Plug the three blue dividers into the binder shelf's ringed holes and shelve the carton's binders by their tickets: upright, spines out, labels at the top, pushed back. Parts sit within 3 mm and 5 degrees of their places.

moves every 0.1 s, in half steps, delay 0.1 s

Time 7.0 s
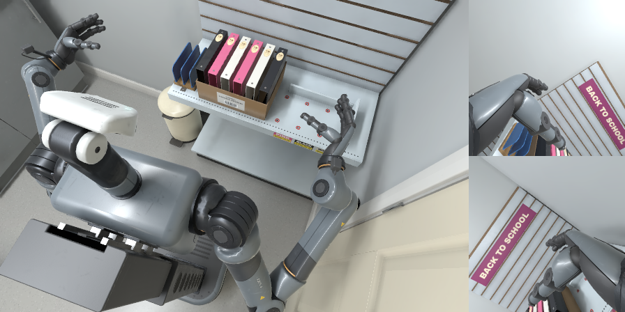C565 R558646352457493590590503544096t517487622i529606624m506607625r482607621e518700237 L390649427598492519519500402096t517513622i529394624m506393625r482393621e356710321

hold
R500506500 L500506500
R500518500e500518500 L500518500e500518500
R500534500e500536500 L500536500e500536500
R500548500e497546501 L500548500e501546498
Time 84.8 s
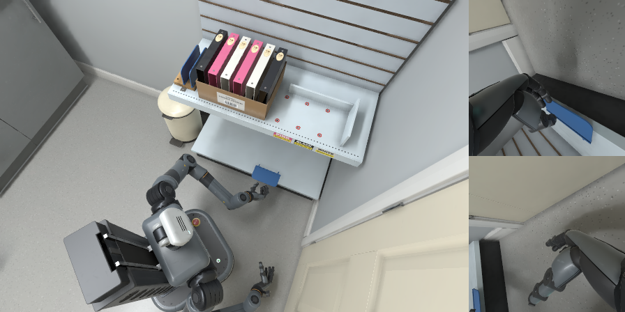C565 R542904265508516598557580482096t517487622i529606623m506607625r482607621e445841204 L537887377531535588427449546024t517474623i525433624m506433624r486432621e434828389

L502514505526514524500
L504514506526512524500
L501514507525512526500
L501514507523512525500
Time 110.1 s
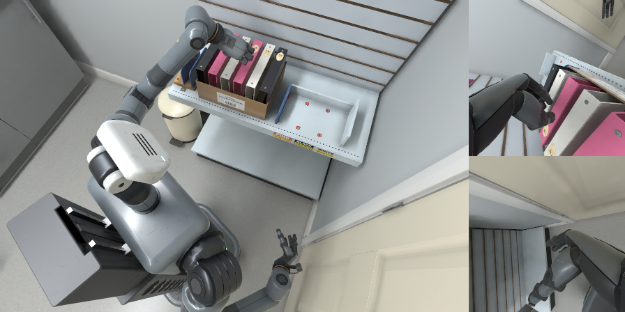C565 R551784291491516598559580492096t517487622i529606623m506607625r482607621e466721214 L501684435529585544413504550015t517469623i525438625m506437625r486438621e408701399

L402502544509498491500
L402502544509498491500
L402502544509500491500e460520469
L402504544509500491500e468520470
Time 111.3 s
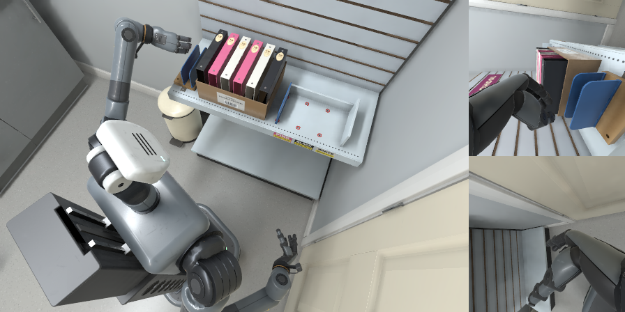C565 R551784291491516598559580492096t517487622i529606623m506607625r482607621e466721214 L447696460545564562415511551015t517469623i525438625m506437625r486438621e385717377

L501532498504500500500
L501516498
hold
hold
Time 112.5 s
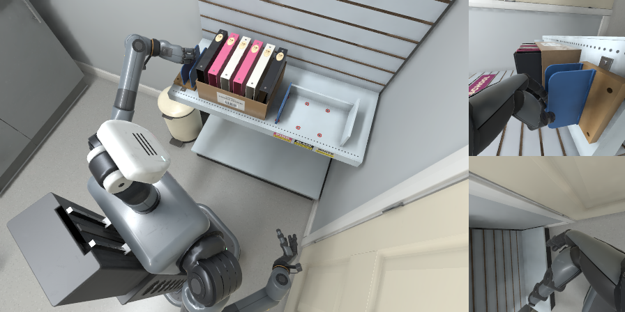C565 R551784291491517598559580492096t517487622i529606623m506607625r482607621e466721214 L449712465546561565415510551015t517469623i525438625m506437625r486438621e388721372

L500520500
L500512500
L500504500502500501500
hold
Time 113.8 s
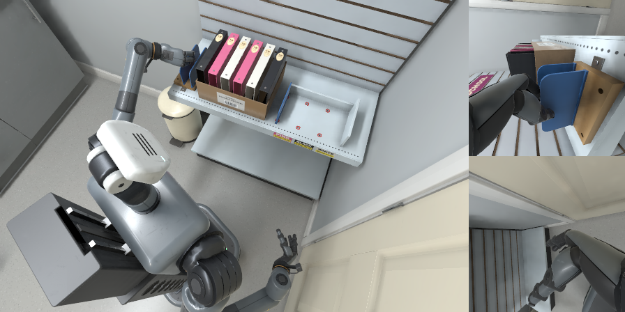C565 R551784291491516598559580492096t517487622i529606623m506607625r482607621e466721214 L449716465546561565415509551001t516463625i524446626m506446625r487444621e388722371

Lt505467483i498520490m500508495
Lt505465481i498523488m500509495
L500496500i498524488m500511495r500502500
L500480500i498525488r500502500
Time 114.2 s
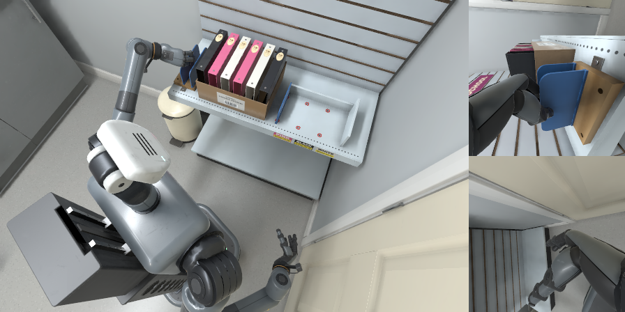C565 R551784291491516598559580492096t517487622i529606623m506607625r482607621e466721214 L449716465546561565415509551000t516460623i524446625m506445624r487451621e388722371

L500458500r500506497
L499430502498500499500m500511494e504484527
L497408501499500497500
L497394501499500497500
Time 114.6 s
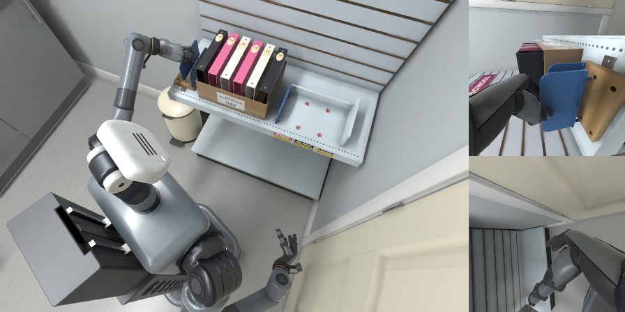C565 R551784291491517598559580492096t517487622i529606623m506607625r482607621e466721214 L449708465546561565415510551000t516460623i524446625m506446624r487451621e388720374

L500388500499500497500
L506386496497500496500
L518390491497502496500
L540402482
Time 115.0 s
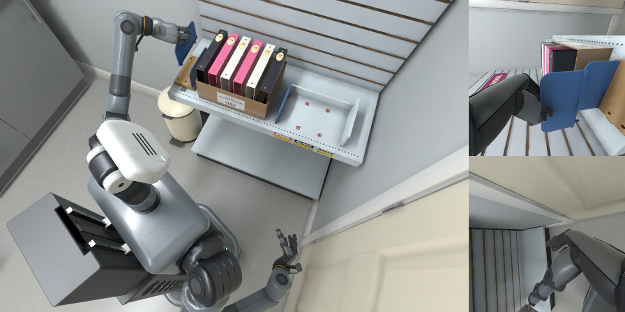C565 R551784291491516598559580492096t517487622i529606623m506607625r482607621e466721214 L449684465547561564415512551000t516460623i524446625m506446624r487452621e388712384

L564420472499500497500
L585444460
L595466454
L601486450
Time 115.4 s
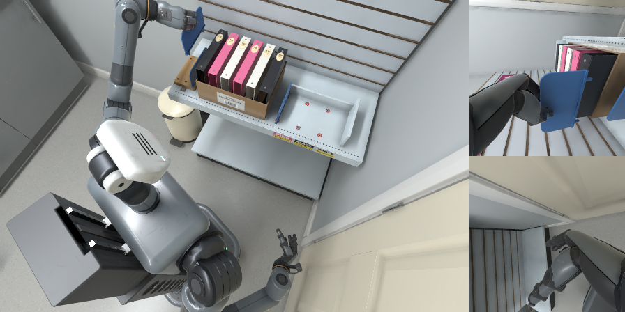C565 R551784291491516598559580492096t517487622i529606623m506607625r482607621e466721214 L462667459548561564415514551000t516460623i524446625m506446624r487452621e391705392

L601496450e534506508
L601500450
L603500451501502498500
L604500449
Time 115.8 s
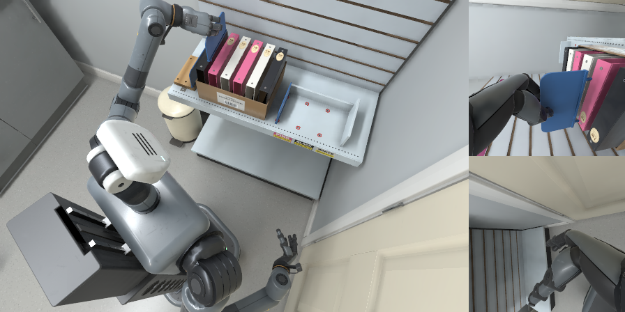C565 R551784291491517598559580492096t517487622i529606623m506607625r482607621e466721214 L483665448548560564415514550000t516460623i524446625m506446624r487452621e398705394

L602500448
L602500448
L601500450e561494513
L601500450e569492510
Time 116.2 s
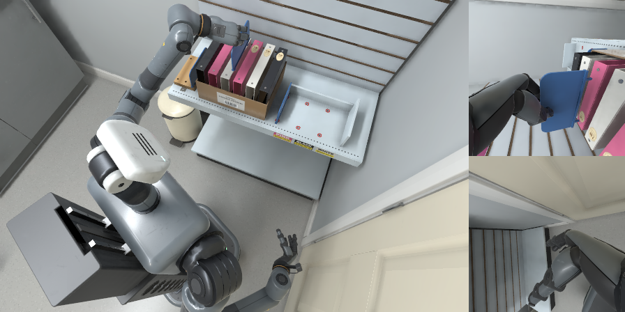C565 R551784291491517598559580492096t517487622i529606623m506607625r482607621e466721214 L505665437548560564415514551000t516460623i524446625m506446624r487452621e407703398

L601500450t507467482m500510495e572490507
L601502450500500500500
L602504448
L601512450
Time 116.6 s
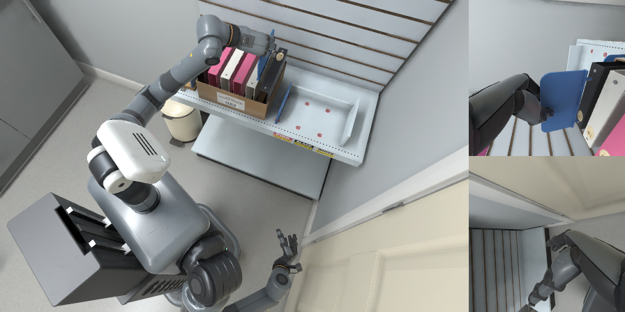C565 R551784291491517598559580492096t517487622i529606623m506607625r482607621e466721214 L527665427548560564415514551000t517460623i524446625m506446624r487452621e423700400

L598522453
L594540456
L589554457
L581570460
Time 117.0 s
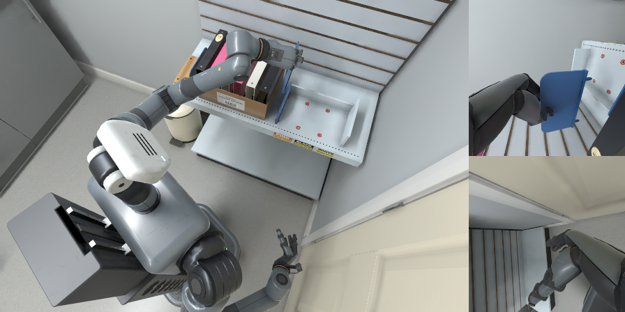C565 R551784291491517598559580492096t517487622i529606623m506607625r482607621e466721214 L548670416548560564415514551000t517460623i524446625m506446624r487452621e437699397

L572580464
L560590470
L547596477
L530602486
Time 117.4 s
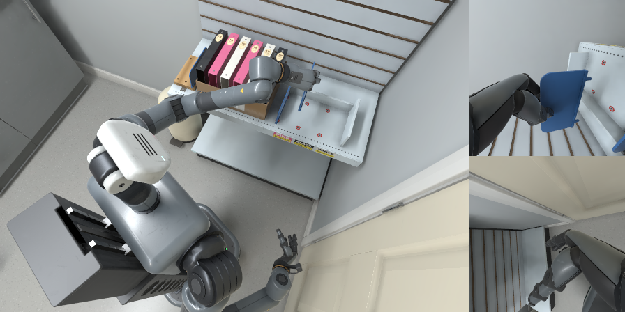C565 R551784291491517598559580492096t517487622i529606623m506607625r482607621e466721214 L564686408549560564415515551000t517460623i524446625m506446624r487452620e445704391

L513602493
L504584497
L500562500e488528479
L498536499
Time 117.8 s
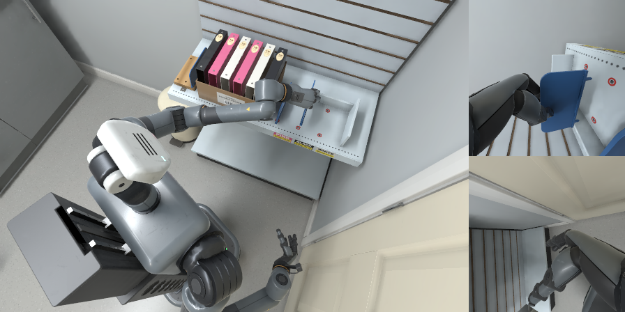C565 R551784291491517598559580492096t517487622i529606623m506607625r482607621e466721214 L569706406549560564415515551000t517460623i524446625m506446624r487452620e443711385

L498520499
hold
hold
hold
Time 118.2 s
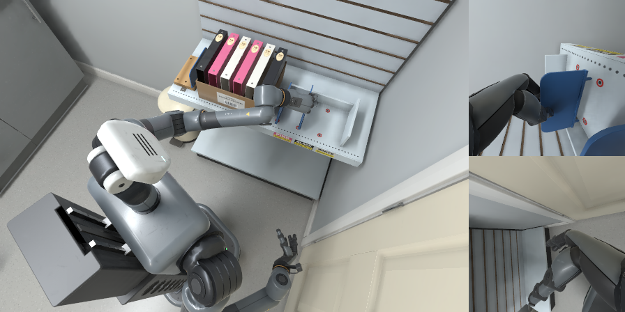C565 R551784291491516598559580492096t517487622i529606623m506607625r482607621e466721214 L569712406549560564415515551000t517460623i524446625m506446624r487452620e442714383

hold
Lt506467483i498525487m500509496
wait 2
L504504504502502505500
L508510511502504510500
L510516512502506510500
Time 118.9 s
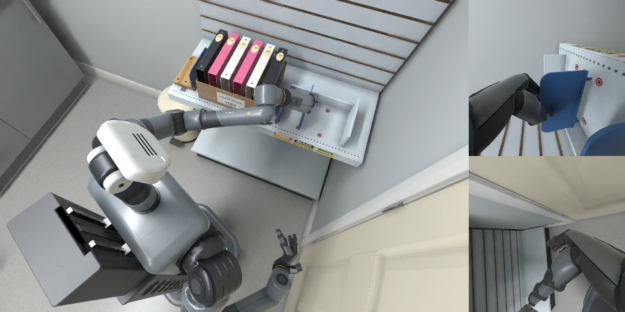C565 R551784291491516598559580492096t517487622i529606623m506607625r482607621e466721214 L569712407548561563415512552000t517460623i524447625m506446624r487452621e443713383

L506520510503504508500
L503516504
L500512500
L499512497
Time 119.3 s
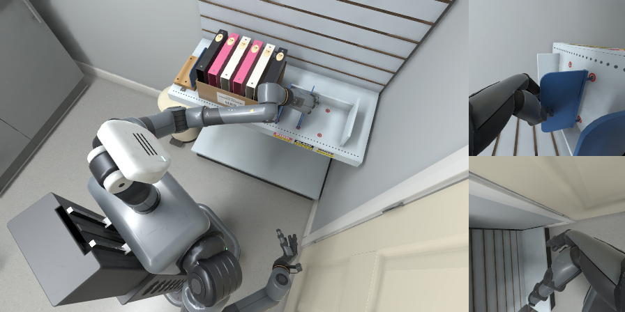C565 R551784291491516598559580492096t517487622i529606623m506607625r482607621e466721214 L571716408546562563416508554000t517460623i524447625m506446624r487452621e444711385

L500512500
L500510500
hold
hold
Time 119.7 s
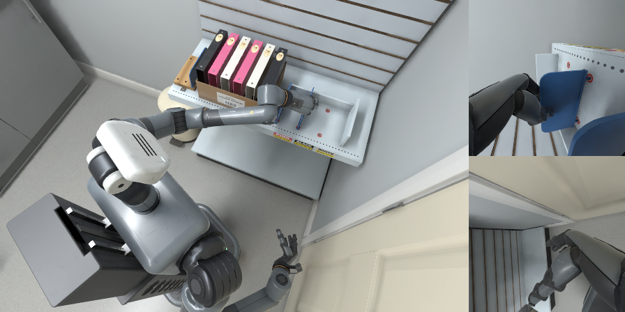C565 R551784291491516598559580492096t517487622i529606623m506607625r482607621e466721214 L571717408547562563416508554000t516460623i524447625m506446624r487452620e444712384

L499516502
L499526502499498502500
L497534501500498504500
L497536501
L498538504498498504500
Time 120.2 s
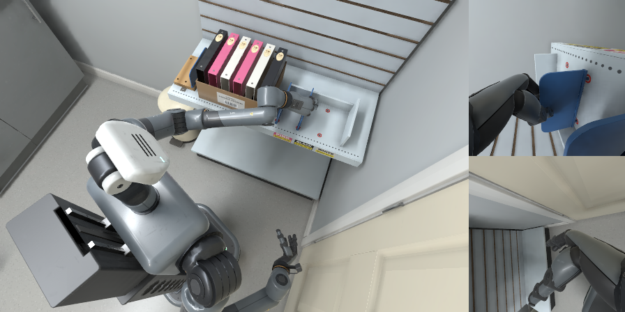C565 R551784291491516598559580492096t517487622i529606623m506607625r482607621e466721214 L571719408547561564416508554000t516460623i524447625m506446624r487452620e444712384

L499532502
L496530503t506466482i498523489m500510495r500504498
hold
L498520504498500504500
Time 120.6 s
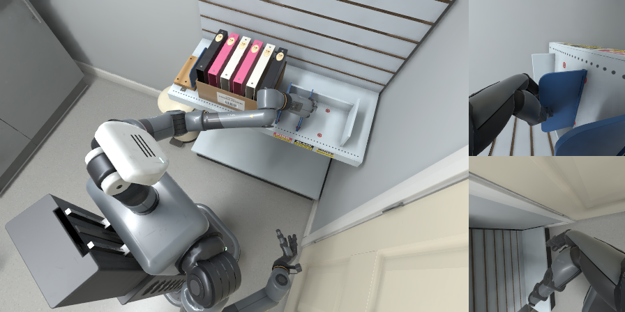C565 R551784291491516598559580492096t517487622i529606623m506607625r482607621e466721214 L571721408547560565416508553000t515460623i524447625m506446624r487452620e443713383

L498512504500500504500
L501506503
L501500503
hold
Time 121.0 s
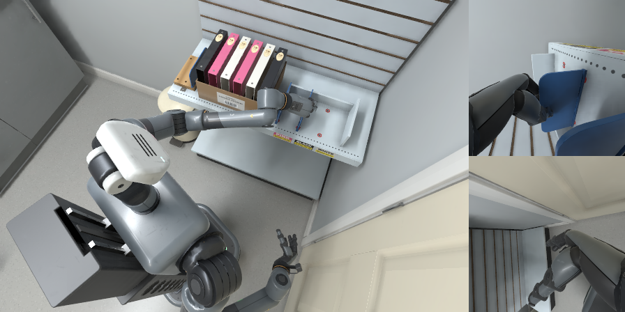C565 R551784291491516598559580492096t517487622i529606623m506607625r482607621e466721214 L571721408546561565416507554000t516460623i524446626m506446624r487452620e444713383

L499498502
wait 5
L501498503
hold
hold
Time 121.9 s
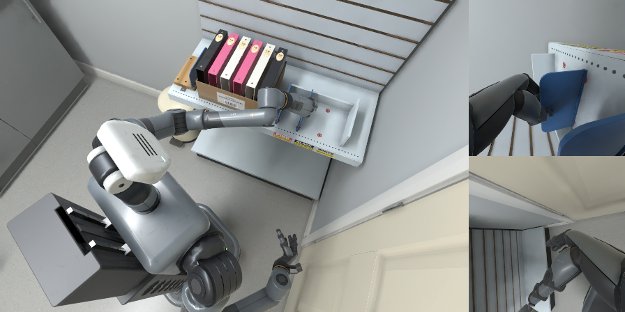C565 R551784291491516598559580492096t517487622i529606623m506607625r482607621e466721214 L571720408546561564416506553000t516460623i524446626m506446624r487452620e444713384

L499502502t502482493i499512495m500505498r500502499
L499504502t499500500i500501500m500501500r500501500
Lt500501500i500499500m500499500r500499500
L501504503t500501500i500499500m500498500r500498500
Lt500501499i500498499m500498499r500497500
L501498503t500502499i500498499m500497499r500496500
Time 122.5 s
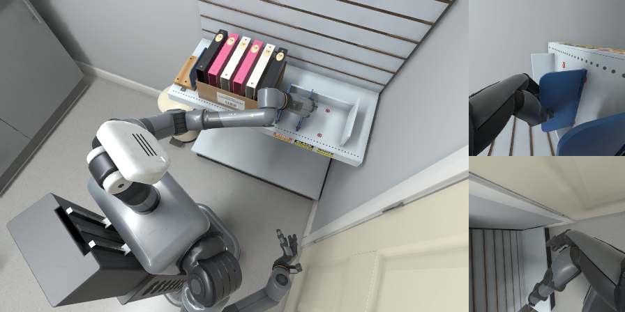C565 R551784291491516598559580492096t517487622i529606623m506607625r482607621e466721214 L571721408546561565416506553002t516463623i524444626m506444625r487451620e444713384

L500482500t501508500i501490499m500493500r499487501
L500458500i501490499r499486500
L500430496497500501500t501504501i500495500r499490500
L499408493495500502500m500499500r500497500
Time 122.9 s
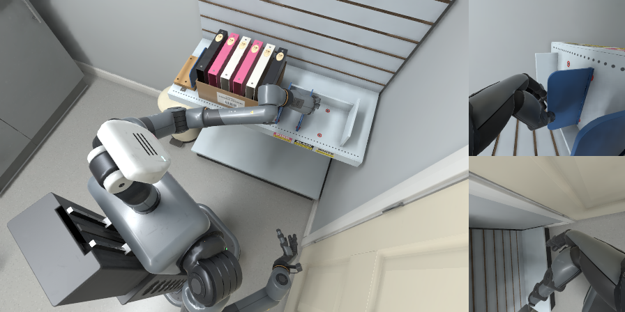C565 R551784291491516598559580492096t517487622i529606623m506607625r482607621e466721214 L570715409545561565416506553017t517469623i525435625m506438625r486438620e444711385

L493396492495498502500i500502500
L484394496494498504500i500502500
L460408509494500504500
L435426523495500502500
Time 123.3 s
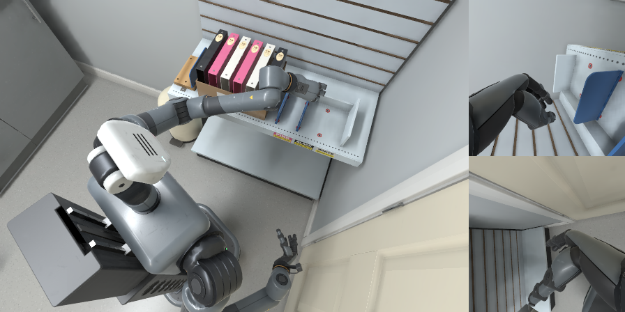C565 R551784291491516598559580492096t517487622i529606623m506607625r482607621e466721214 L568693407544565562415507552016t517469624i525437625m506437625r486437621e448703390

L415454536496498500500e448502523
L404476544e433512518
L399492545497498501500e422516517
L399498545e418514512
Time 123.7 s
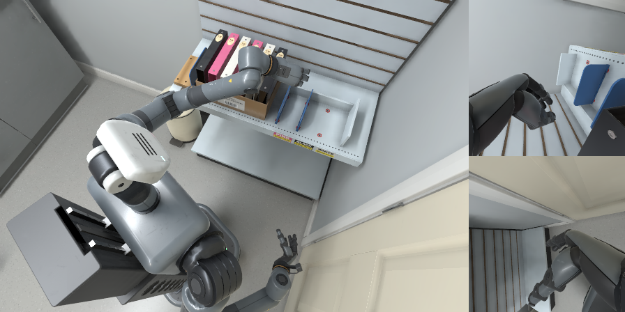C565 R551784291491516598559580492096t517487622i529606623m506607625r482607621e466721214 L549684415543566561415508552015t517469624i525437625m506437625r486437621e438702395

L399502545e419514506
L401500546
L401502546499498502500
L398502547
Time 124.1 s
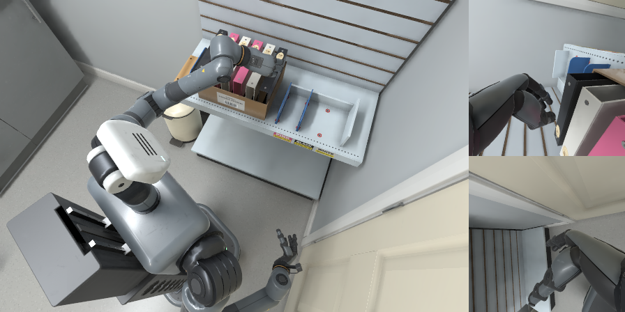C565 R551784291491516598559580492096t517487622i529606623m506607625r482607621e466721214 L528684424543567561415509551015t517469624i525437625m506437625r486437621e420705397

L398502547497498501500
L399502545e428508484
L401500546e435508478
L401500546499498502500e439506478
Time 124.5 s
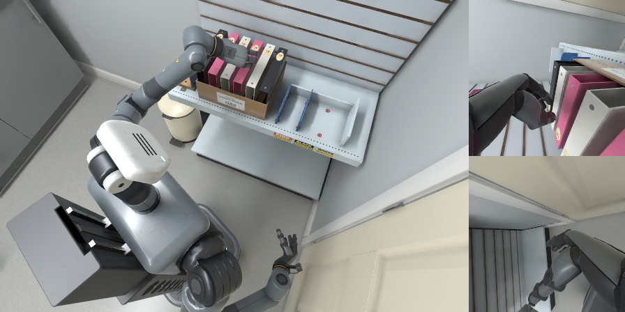C565 R551784291491516598559580492096t517487622i529606623m506607625r482607621e466721214 L506685434542568560414509551015t517469624i525437625m506437625r486437621e403707394

L401500546
L399502545
L399500545500498500500
L402500544498496499500
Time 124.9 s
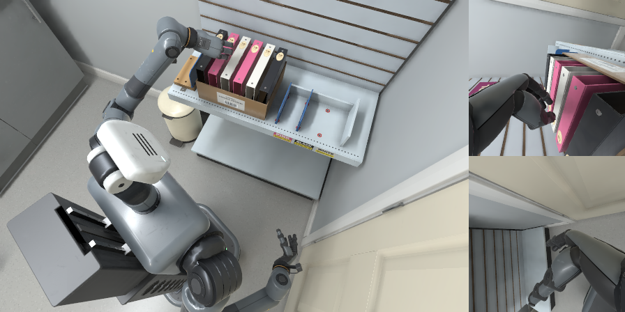C565 R551784291491516598559580492096t517487622i529606623m506607625r482607621e466721214 L485685444542568560414508550015t517469624i525437625m506437625r486437621e391708390

L402500544
L402504544499498502500
L408516541502498501500
L419534536504498500500
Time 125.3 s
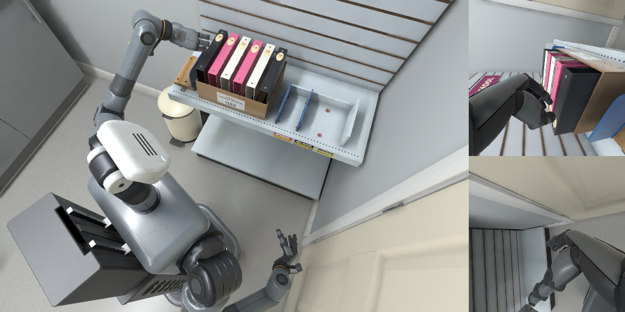C565 R551784291491516598559580492096t517487622i529606623m506607625r482607621e466721214 L464685453541568561413509549015t517469624i525437625m506437625r486437621e383708385

L451560522508498497500
L479578510511498496500
L497572501510500498500
L504554497507500499500
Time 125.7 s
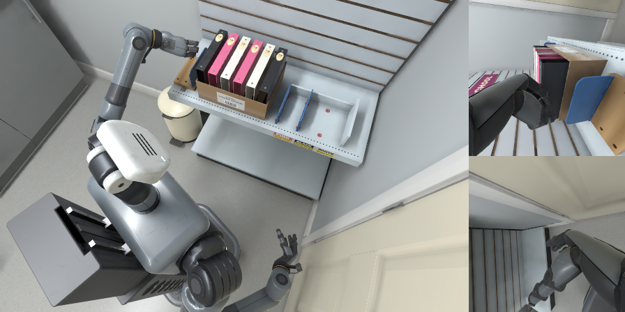C565 R551784291491516598559580492096t517487622i529606623m506607625r482607621e466721214 L455698457542563565413508549015t517469624i525437625m506437625r486437621e380714376

L504532497505500498500e507520477
L502516496
L501506498
hold
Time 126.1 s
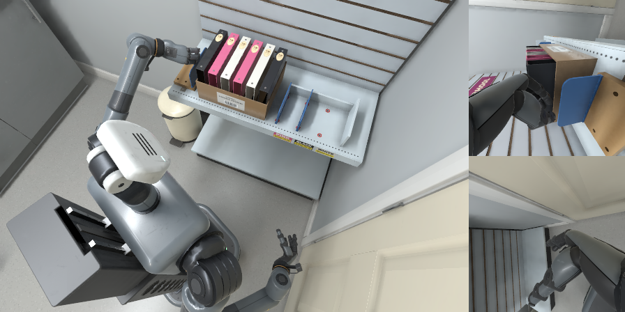C565 R551784291491517598559580492096t517487622i529606623m506607625r482607621e466721214 L455704457543561567413507549015t517469624i525437625m506437625r486437621e380718371

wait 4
L503500499
hold
hold
hold
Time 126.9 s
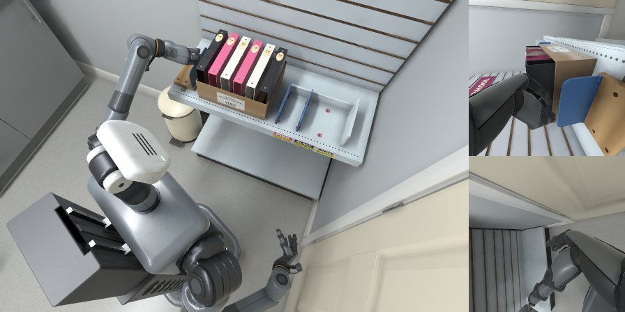C565 R551784291491516598559580492096t517487622i529606623m506607625r482607621e466721214 L455704457543561567413507549015t517469624i525437625m506437625r486437621e380718371

L508512511
L514528521
L516538522498498499500
L512538515
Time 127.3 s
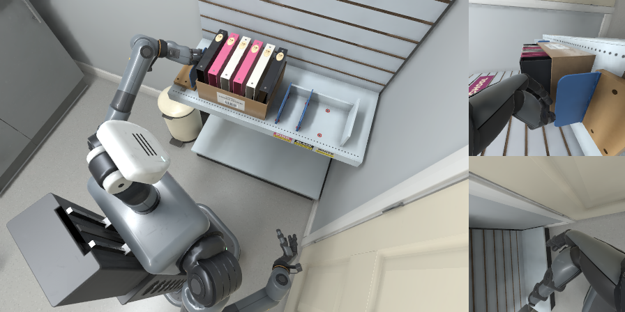C565 R551784291491516598559580492096t517487622i529606623m506607625r482607621e466721214 L457708459543561566413507549015t517469624i525437625m506437625r486437621e382718372

L505534507
L502528501
L500516500
hold
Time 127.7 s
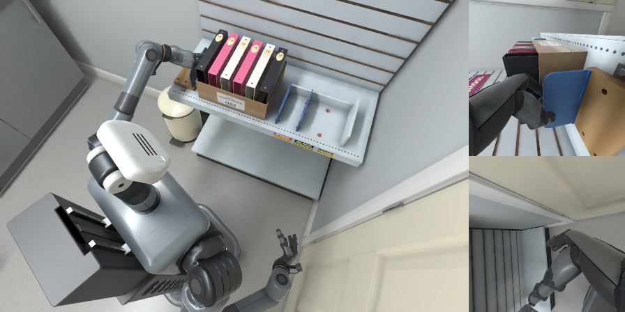C565 R551784291491516598559580492096t517487622i529606623m506607625r482607621e466721214 L459715461543561566413508548015t517469624i525437625m506437625r486437621e383720370

hold
Lt500497500i500504500m500503500r500502500
Lt500495500i499506500m500505500r500504500
Lt500495500i499506500m500505500r500504500
Lt500495500i499507500m500505500r500504500
